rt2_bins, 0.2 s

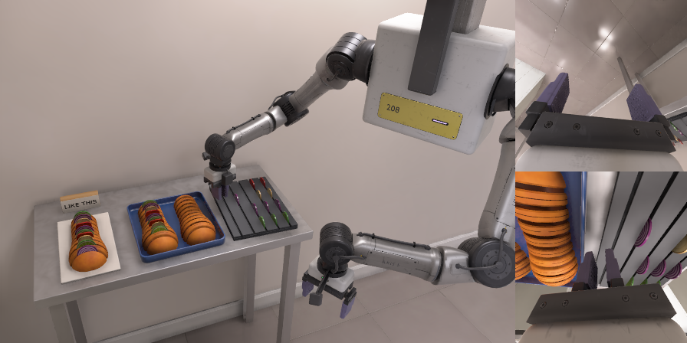R 256 -527 81, 1 0 -100, -99 16 -1, 17. L 450 -3 106, 0 0 -100, 0 -100 0, 94. Camera 1164 311 917, -68 -51 -52, -62 78 4

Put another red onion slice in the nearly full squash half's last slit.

0 92 131 126 128 129 83 209 128 128 128 128 128 128 0
